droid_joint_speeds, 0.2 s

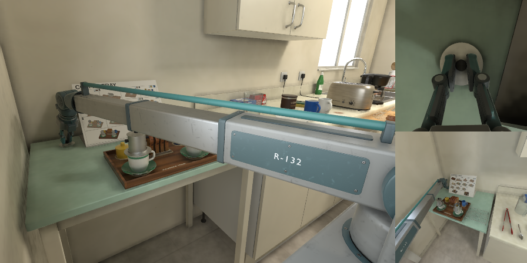R joints -20 90 279 279 -3 -60 6, 1119 372 32, 49 13 -87, 25 -97 0, 14. Torso joints 616. Base. Camera 20 427 398, 77 -55 -33, -58 -82 1

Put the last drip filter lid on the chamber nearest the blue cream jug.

[0.00, 0.08, -0.009, -0.009, 0.00, -0.08, 0.00, 0.93, 0.000, 0.000, 0.000, 0.00]
